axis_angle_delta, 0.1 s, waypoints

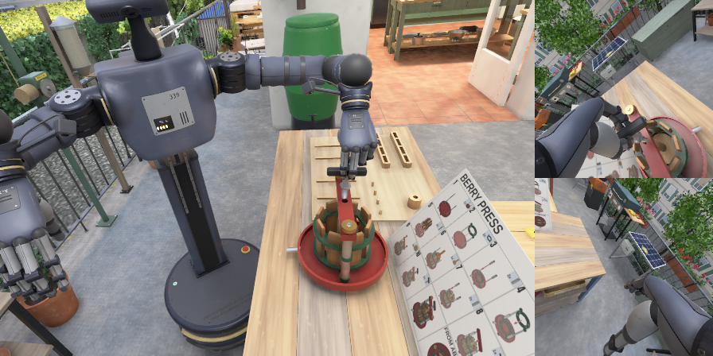R 538 -289 387, 0 0 -100, 100 0 0, 96, tips 15 -12 123, 21 106 124, 4 106 125, -13 107 122, -28 104 102. L 552 286 321, 0 0 -100, -82 58 0, 13, tips 16 -32 124, 24 -60 125, 7 -60 125, -10 -42 56, -22 -42 51. Base. Camera 990 -117 745, -73 33 -59, 48 87 -10

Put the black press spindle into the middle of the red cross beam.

right position: 0.0 -0.1 0.0; thumb: 0.0 0.0 0.0
left position: 0.2 0.0 -0.4; gripper: 0.0; thumb: 0.1 -1.7 -0.6; index: -0.2 0.9 -0.3; middle: -0.1 0.8 -0.4; ring: -0.1 0.1 0.1; little: 0.1 0.0 0.0
base: 0.0 0.0 -0.1
